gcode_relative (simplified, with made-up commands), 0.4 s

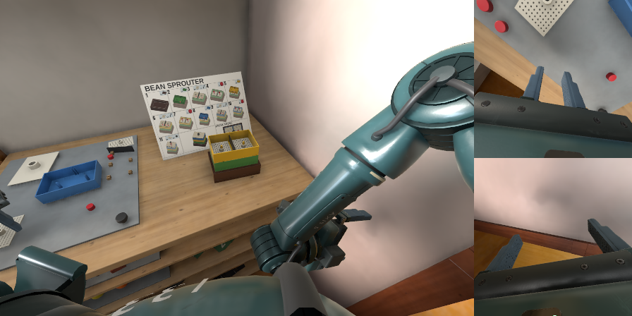R 352 -171 93, 48 -82 -33, 38 -15 91, 110. L 159 586 87, 3 3 -100, 93 -37 1, 31. Base. Camera 110 22 491, 72 19 -67, 26 -97 0

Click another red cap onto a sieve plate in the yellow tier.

T2 G91 G1 X-59.3 Y58.9 Z-22.4 A-1.6 B1.3 C5.5 S31.3
